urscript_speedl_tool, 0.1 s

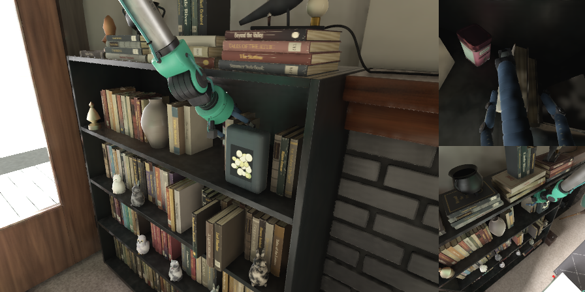R 74 273 899, 52 58 62, 71 -70 7, 105. Camera 715, 0 36 93, 100 -1 0

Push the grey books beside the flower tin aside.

speedl(in_tool([-0.011, 0.003, 0.001, 0.00, 0.00, 0.00]), a=5)
rq_move(110)
